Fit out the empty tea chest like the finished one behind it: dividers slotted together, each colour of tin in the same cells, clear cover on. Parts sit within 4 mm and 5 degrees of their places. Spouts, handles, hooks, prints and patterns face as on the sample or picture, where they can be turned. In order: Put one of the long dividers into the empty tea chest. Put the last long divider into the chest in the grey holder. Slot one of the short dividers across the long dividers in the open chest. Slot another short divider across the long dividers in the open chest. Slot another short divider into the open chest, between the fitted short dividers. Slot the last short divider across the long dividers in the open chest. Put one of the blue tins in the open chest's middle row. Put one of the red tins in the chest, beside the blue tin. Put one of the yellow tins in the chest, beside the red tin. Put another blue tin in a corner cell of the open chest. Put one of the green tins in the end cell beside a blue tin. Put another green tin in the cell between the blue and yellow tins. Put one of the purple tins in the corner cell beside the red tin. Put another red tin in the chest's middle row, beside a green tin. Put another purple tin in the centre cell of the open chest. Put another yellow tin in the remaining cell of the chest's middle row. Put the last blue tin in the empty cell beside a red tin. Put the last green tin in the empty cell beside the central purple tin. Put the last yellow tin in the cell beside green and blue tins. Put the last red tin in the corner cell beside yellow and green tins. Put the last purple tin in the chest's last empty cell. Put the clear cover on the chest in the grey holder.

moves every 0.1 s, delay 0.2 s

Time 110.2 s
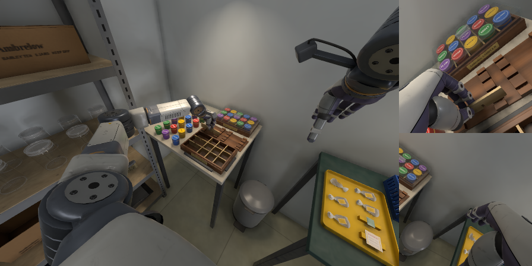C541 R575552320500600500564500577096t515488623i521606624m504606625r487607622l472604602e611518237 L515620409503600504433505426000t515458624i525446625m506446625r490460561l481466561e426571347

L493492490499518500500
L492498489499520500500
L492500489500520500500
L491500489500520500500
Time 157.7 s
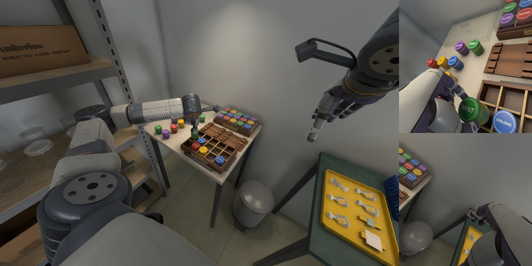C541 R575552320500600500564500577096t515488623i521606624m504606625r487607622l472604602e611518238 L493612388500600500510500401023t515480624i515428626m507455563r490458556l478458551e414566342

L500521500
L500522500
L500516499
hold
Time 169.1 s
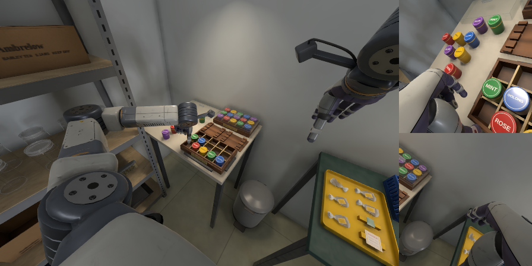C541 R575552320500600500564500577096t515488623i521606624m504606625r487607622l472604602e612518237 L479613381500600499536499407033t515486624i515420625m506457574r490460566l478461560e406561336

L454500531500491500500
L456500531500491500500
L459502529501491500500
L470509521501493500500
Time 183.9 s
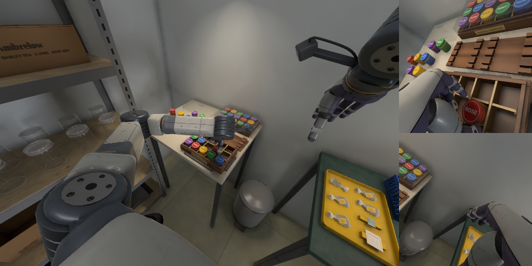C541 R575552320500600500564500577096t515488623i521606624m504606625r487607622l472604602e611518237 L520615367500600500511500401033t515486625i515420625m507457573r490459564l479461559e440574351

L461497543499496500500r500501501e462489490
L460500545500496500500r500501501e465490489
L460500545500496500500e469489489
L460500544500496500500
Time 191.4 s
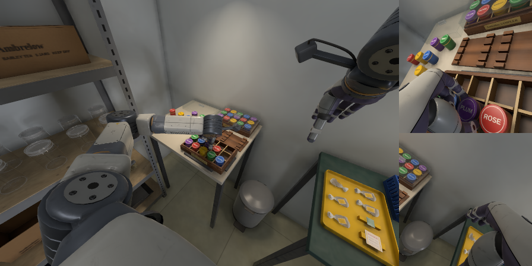C541 R575552320500600500564500577096t515488623i521606624m504606625r487607622l472604602e612518237 L512622373500600500510500401023t514479625i516427626m507455563r489457556l478458551e431574349

Lt500494499i500506499
Lt501500500i500501500
Lt500502500i500498500
Lt500504500i500496500
Lt500508500i500493500m500501503r500501502l500501501
Lm500501507r500500504l501503503
Lt501504500i500497500m500502507r500501504l500501504
Lm500501507r501503504l500501503
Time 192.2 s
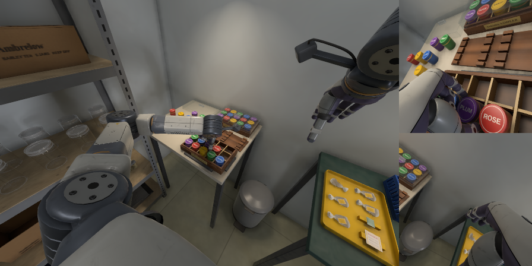C541 R575552320500600500564500577096t515488623i521606624m504606625r487607622l472604602e612518237 L512622373500600499510499401033t515486625i516421626m507456566r490458558l478459552e431574349

L500492500t500499500m500500505r501502504l500499504
L500480501i499500500r500502504l501501504
L493474509r500500502l501501504
L481480523499498500500r500500502e485485497
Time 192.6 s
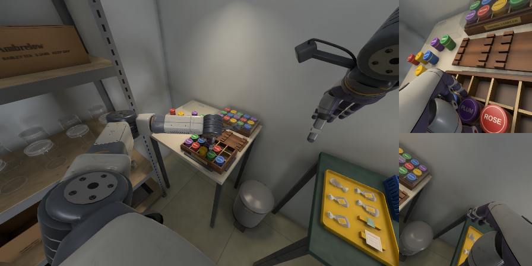C541 R575552320500600500564500577096t515488623i521606624m504606625r487607622l472604602e612518237 L512619373500600500510500400033t515487625i515420626m507457573r490460563l478460557e431573349

L471488537500496500500e479484494
L466495543500495500500r500500502
L465499545500495500500
L465500545500495500500m500500501
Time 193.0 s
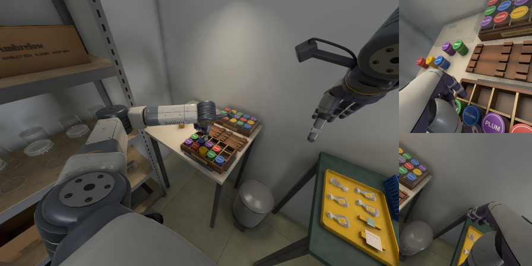C541 R575552320500600500564500577096t515488623i521606624m504606625r487607622l472604602e611518237 L505613383500600499513499401033t515486625i515420626m507457574r490460565l479461559e426568348

L465500545501495500500
L464500544501495500500
L464500544501495500500
L465500545501495500500
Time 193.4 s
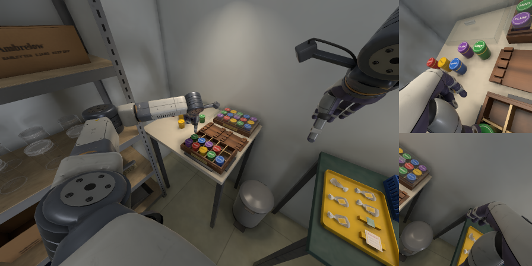C541 R575552320500600500564500577096t515488623i521606624m504606625r487607622l472604602e611518237 L489613403500600499521499402033t515486625i515420626m507457574r490460566l479461559e418566344

L466501544501495500500
L467501543501495500500
L472505535501496500500
L482513523500497500500e504501502
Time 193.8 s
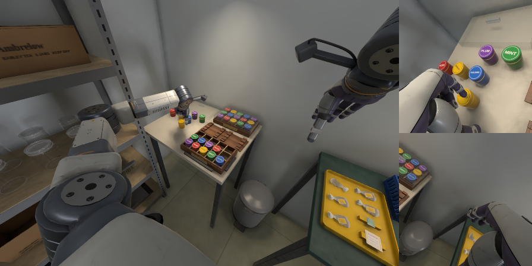C541 R575552320500600500564500577096t515488623i521606624m504606625r487607622l472604602e611518237 L475613420500600499527499404033t515486625i515420626m507457574r490460566l479461559e417565343

L492515511e502499501
L498509504e502501501
L500502501501500500500e500501500
hold
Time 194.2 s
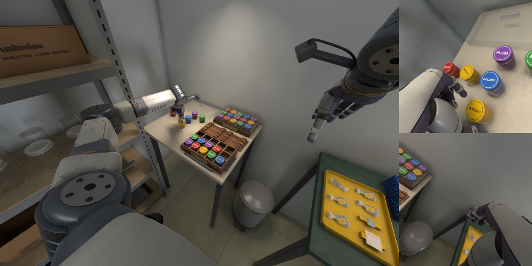C541 R575552320500600500564500577096t515488623i521606624m504606625r487607622l472604602e611518237 L471617426500600499530499405033t515486625i515420626m507457574r490460566l479461559e418565344

hold
L500506500500501500500
L501513501500502500500
L501517500500502500500
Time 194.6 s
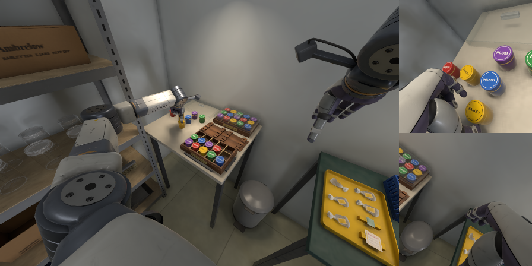C541 R575552320500600500564500577096t515488623i521606624m504606625r487607622l472604602e612518237 L471618427500600500530500404033t515486625i515420626m507457574r490460566l479461559e418566344

L500515500
L500509500
L500504500
hold
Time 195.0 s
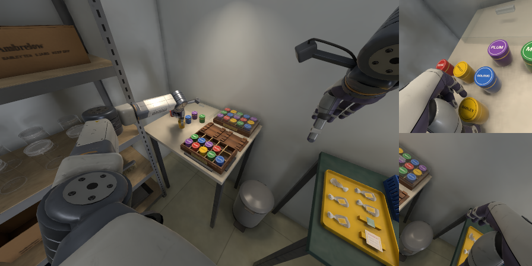C541 R575552320500600500564500577096t515488623i521606624m504606625r487607622l472604602e612518237 L471624427500600500528500404033t515486625i515420626m507457574r490460566l479461559e418567344

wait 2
Lt500495500i500505500
hold
Lt500495500i500505500
Lt500495500i500506500
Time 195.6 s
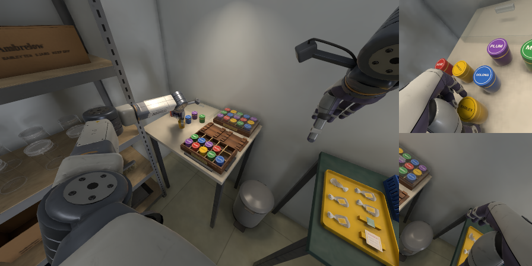C541 R575552320500600500564500577096t515488623i521606624m504606625r487607622l472604602e611518237 L471624427500600500528500404030t515484625i515422626m507457574r490460566l479461559e418567344

Lt500495500i500506500
Lt500495500i500506500
Lt500496499i501504499r500499499
Lt500492498i501509498m500500498r500499498l500499498
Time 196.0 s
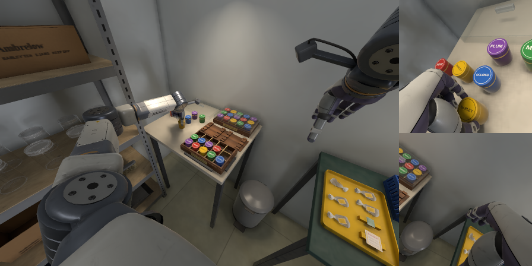C541 R575552320500600500564500577096t515488623i521606624m504606625r487607622l472604602e611518237 L471624427500600500528500404023t515480625i514427626m507457574r490460566l479461559e418567344

Lt501487497i502513497m500500497r500500497l501500497
Lm500500497r500500497l501500497
L500492500m500500497r500500497l501500497
L500477500m500500497r500500497
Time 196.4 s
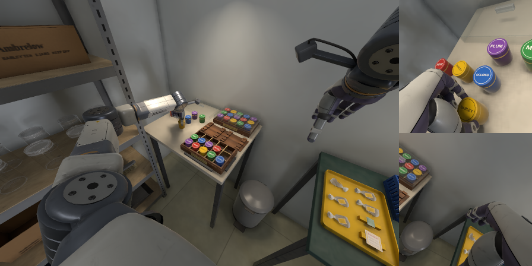C541 R575552320500600500564500577096t515488623i521606624m504606625r487607622l472604602e611518237 L471624427500600500528500404022t515479624i515428625m507456572r490460563l479461557e418567344

L502462498m500500497r500500497l500500498
L506451493500501500500m500500497r500500497l500500498
L516458482500502500500
L528475468500502500500m500500497r499499497l500499498
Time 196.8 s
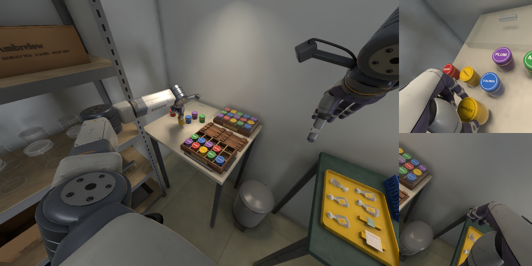C541 R575552320500600500564500577096t515488623i521606624m504606625r487607622l472604602e612518237 L472612426500600500527500404022t515479624i515428625m507456568r491460560l479461554e418565344

L537493458500503500500
L540500455499503500500m500500497e505499503
L541501454499503500500r500499499l500499499
L541501454499503500500
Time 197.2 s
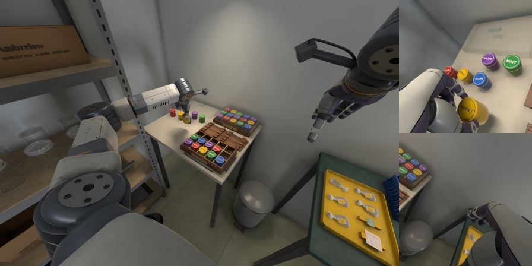C541 R575552320500600500564500577096t515488623i521606624m504606625r487607622l472604602e611518237 L484605411500600500524500403022t515479624i515428625m507456565r490459557l479460552e418564344

L540502454500503500500m500499499r500499499l500499499
L541502454500503500500
L540501454499503500500
L541501454499503500500m500499499r500498499e529506511
